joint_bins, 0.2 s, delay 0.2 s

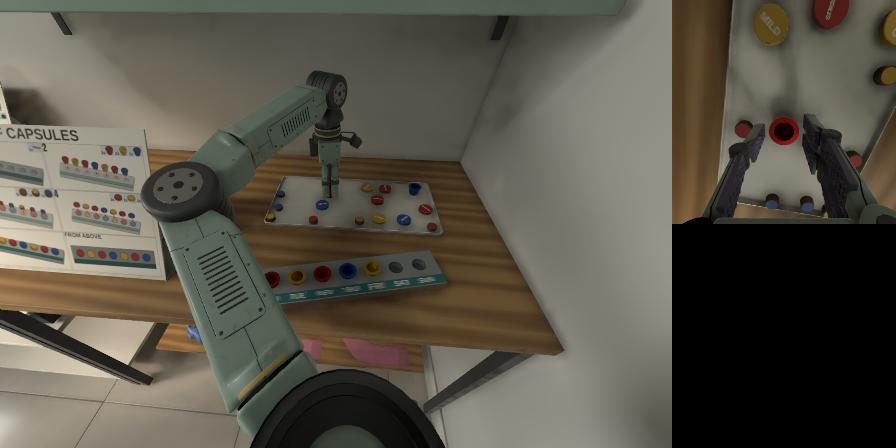R joints -49 104 83 78 77 99 45, 803 88 844, 0 0 -100, -97 -24 0, 47. Torso joints 515. Base. Head 6 45. Camera 237 9 1247, 71 8 -70, 11 -99 0

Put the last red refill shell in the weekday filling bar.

128 128 128 128 128 128 128 14 128 128 128 128 128 128
